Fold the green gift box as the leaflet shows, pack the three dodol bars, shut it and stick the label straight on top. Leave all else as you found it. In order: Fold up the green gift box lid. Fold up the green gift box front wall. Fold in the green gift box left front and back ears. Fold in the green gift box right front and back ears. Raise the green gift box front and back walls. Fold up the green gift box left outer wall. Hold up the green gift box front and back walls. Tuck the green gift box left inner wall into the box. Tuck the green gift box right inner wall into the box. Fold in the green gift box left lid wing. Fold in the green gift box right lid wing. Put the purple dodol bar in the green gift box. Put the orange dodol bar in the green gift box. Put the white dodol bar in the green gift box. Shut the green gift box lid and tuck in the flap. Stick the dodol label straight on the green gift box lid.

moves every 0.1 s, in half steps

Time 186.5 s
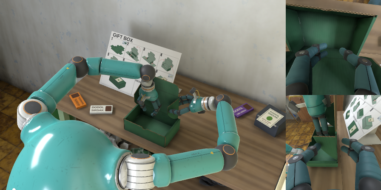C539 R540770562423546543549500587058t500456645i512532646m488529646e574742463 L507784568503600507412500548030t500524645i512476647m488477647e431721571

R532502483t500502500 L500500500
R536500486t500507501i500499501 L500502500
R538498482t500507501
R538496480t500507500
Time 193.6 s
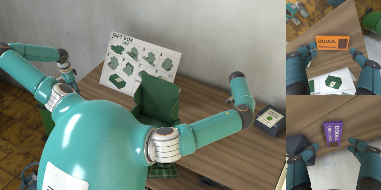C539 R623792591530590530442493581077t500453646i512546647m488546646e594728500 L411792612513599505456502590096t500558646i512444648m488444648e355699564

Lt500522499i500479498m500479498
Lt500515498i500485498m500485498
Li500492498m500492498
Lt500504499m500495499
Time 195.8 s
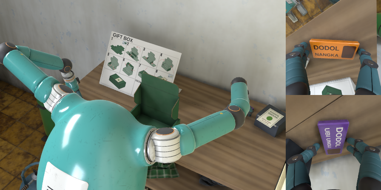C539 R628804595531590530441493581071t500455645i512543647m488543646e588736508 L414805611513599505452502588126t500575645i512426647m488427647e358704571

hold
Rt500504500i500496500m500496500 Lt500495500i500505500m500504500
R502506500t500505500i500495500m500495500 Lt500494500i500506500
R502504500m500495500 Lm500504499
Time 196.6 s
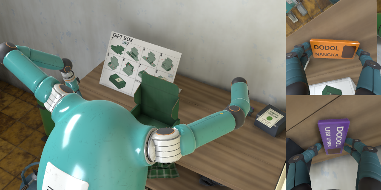C539 R628804595531590530441493581059t500460645i512537647m488535646e588736508 L414805611513599505452502588117t500569645i512432646m488436647e358704571

Rt500505500i500495500m500495500 Lt500496500i500508501m500504500
Rt500505500i500495500m500495500 Lt500496500i500508501m500504500
Rt500505500i500495500m500495500 Lt500501500i500508501m500501500
Rt500505500i500495500m500495500 Li500508501m500499500
Rt500499500i500494500m500501500 Li500508501
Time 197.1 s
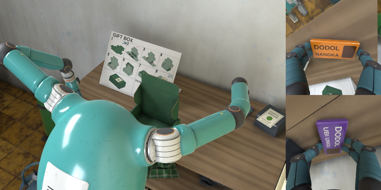C539 R628804595530590530441493581051t500464645i512534647m488530647e588736508 L414805611513599505452502588115t500569645i512436645m488437647e358704571

Rt500503500i500498500m500498500 Li500508501
Rt500506499i500496499m500496499 Li500508501
Rt500509499i500495499m500494499 Li500509501
Ri500494499
Rt500509499i500493499m500494499 Lt500496501i500505502m500501500
R498502500 Lt500492502i500507502m500504501
R498490500 Lt500488502i500510502m500507501
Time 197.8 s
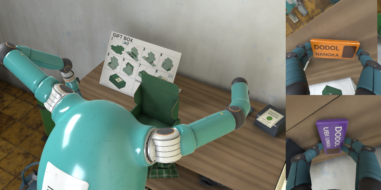C539 R628804595530590530441493581049t500465645i512533647m488528646e588736507 L414805611513599505452502588113t500568645i512438646m488437647e358704571

R500476500 L500500502i500511502
R500454502 Li500512502
R494440497 Li500512502m500506501
R470440479500498500500e527456461
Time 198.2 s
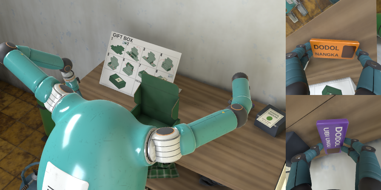C539 R628795595530590530441493581048t500466645i512533647m488527646e590731506 L414805611513599505452502588110t500566645i512438646m488438647e358704571

R442450457500494500500
R428454446498492500500
R424454445500492500500
R422456443500494500500
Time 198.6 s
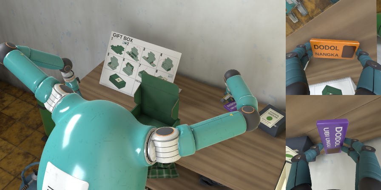C539 R613784585529590532437493577048t500466645i512533647m488527646e597722492 L414805611513599505452502588110t500566645i512439646m488438647e358704571

R422458441498496502500i500492498m500497499 Li500511502
R422458441498496502500e511468453
R422460441500496500500e506464460
R420462441
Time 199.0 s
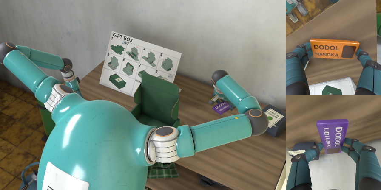C539 R596775572528590533435493575048t500466645i512533647m488528646e600715481 L414805611513599505452502588110t500566645i512439646m488438647e358704571

R420464441
R420464443
R422462445498502502500
R419460447498504502500
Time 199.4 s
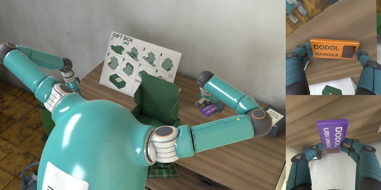C539 R578767560528590533435493575048t500466645i512533647m488528646e600710476 L414805611513599505452502588110t500566645i512439646m488438647e358704571

R417460448
R415460452500504500500e490470519
R414460458
R411460466498502500500
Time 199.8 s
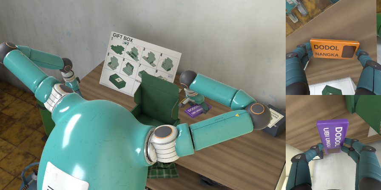C539 R560758550529590533437492577048t500466645i512533647m488528646e598705480 L414805611513599505452502588110t500566645i512439646m488438647e358704571

R407462471498502500500
R403470481500500500500
R399478489500498500500
R399492503500492500500
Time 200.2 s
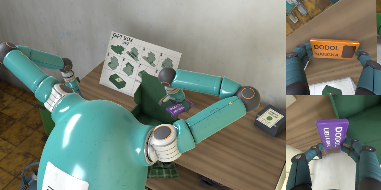C539 R538751545529590532437493577048t500466645i512533647m488528646e591699497 L414805611513599505452502588110t500566645i512439646m488438647e358704571

R402510515500488502500e441490592
R414536529498482502500e440506584
R429556538498478500500e452528573
R447572544500476502500
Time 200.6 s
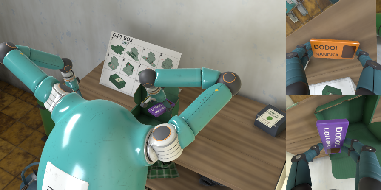C539 R519758551525590535428494569048t500466645i512533647m488528646e578700516 L414805611513599505452502588110t500566645i512439646m488438647e358704571

R463580546500474502500
R477576544502474500500
R486570539502478502500
R493552529500484502500
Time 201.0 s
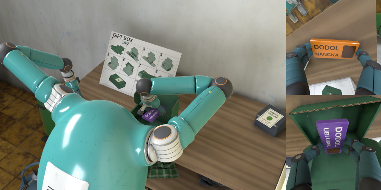C539 R513775561518590539417493555048t500466645i512533647m488528646e576713523 L414805611513599505452502588110t500566645i512439646m488438647e358704571

R496536520500488500500
R497520510
R500508504
R502500500500498500500
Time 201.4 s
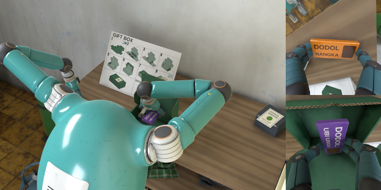C539 R512781563516590540414493550048t500466645i512533647m488528646e575717523 L414805611513599505452502588110t500566645i512439646m488438647e358704571

R502500500
R500500500
Li500509501m500507501
hold
hold
